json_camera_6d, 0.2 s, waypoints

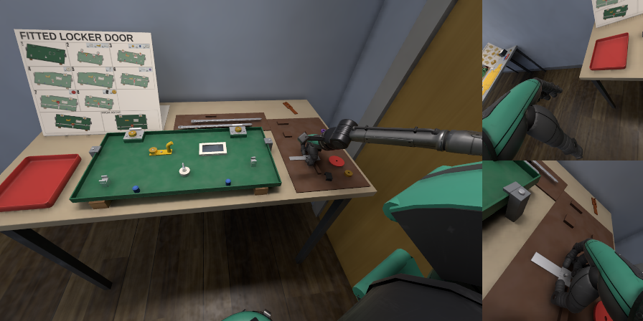R 242 -6 739, -5 71 70, -10 -70 70, 13, tips 18 27 107, 18 65 108, 6 44 66, -10 42 58, -22 41 53. L -534 132 169, -5 70 71, 76 49 -43, 96, tips 15 12 123, 21 -106 124, 4 -106 125, -13 -107 122, -28 -104 102. Base. Head -30 40. Camera 499, 5 -71 -70
{"right": {"position": [0.242, -0.006, 0.739], "rotation": [-0.993, 0.038, -0.109, -0.104, -0.702, 0.704], "gripper": 0.013, "thumb": [0.018, 0.027, 0.107], "index": [0.018, 0.065, 0.108], "middle": [0.006, 0.044, 0.066], "ring": [-0.010, 0.042, 0.058], "little": [-0.022, 0.041, 0.053]}, "left": {"position": [-0.534, 0.132, 0.169], "rotation": [0.647, -0.518, 0.559, 0.761, 0.486, -0.430], "gripper": 0.096, "thumb": [0.015, 0.012, 0.123], "index": [0.021, -0.106, 0.124], "middle": [0.004, -0.106, 0.125], "ring": [-0.013, -0.107, 0.122], "little": [-0.028, -0.104, 0.102]}, "base": [0.000, 0.000, 0.000], "head": [-0.518, 0.692]}

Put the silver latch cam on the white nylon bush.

{"right": {"position": [0.242, -0.010, 0.735], "rotation": [-0.993, 0.038, -0.108, -0.103, -0.704, 0.703], "gripper": 0.000, "thumb": [0.018, 0.037, 0.103], "index": [0.019, 0.054, 0.103], "middle": [0.006, 0.044, 0.064], "ring": [-0.010, 0.043, 0.057], "little": [-0.021, 0.041, 0.052]}, "left": {"position": [-0.534, 0.132, 0.169], "rotation": [0.647, -0.518, 0.559, 0.761, 0.486, -0.430], "gripper": 0.096, "thumb": [0.015, 0.012, 0.123], "index": [0.021, -0.106, 0.124], "middle": [0.004, -0.106, 0.125], "ring": [-0.013, -0.107, 0.122], "little": [-0.028, -0.104, 0.102]}, "base": [0.000, 0.000, 0.000], "head": [-0.517, 0.691]}
